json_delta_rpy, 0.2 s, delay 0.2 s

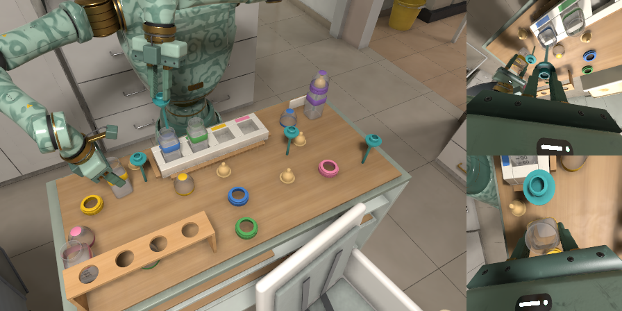R 474 -351 81, -5 35 -94, 99 14 0, 50. L 442 -188 259, 24 -25 -94, 71 71 -1, 22. Base. Camera 1050 -308 725, -58 30 -76, 46 89 0

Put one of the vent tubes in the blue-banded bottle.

{"right": {"grip": 0.41}, "left": {"position": {"x": -0.2, "y": -0.2, "z": -27.1}, "grip": 0.16}}
